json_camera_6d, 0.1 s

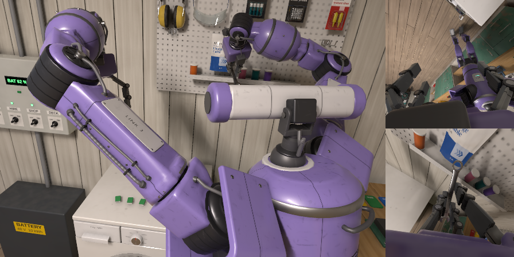R 168 -257 1090, 3 33 94, 97 -24 6, 13. L -256 -46 760, 15 98 15, 78 -21 59, 128. Camera 845, 6 -91 -41
{"right": {"position": [0.168, -0.257, 1.090], "rotation": [-0.249, -0.911, 0.330, 0.968, -0.244, 0.058], "gripper": 0.013}, "left": {"position": [-0.256, -0.046, 0.760], "rotation": [-0.611, -0.026, 0.791, 0.777, -0.215, 0.592], "gripper": 0.128}}

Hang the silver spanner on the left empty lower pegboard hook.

{"right": {"position": [0.211, -0.288, 1.078], "rotation": [-0.295, -0.923, 0.248, 0.955, -0.296, 0.034], "gripper": 0.000}, "left": {"position": [-0.256, -0.045, 0.760], "rotation": [-0.611, -0.026, 0.791, 0.776, -0.214, 0.593], "gripper": 0.128}}
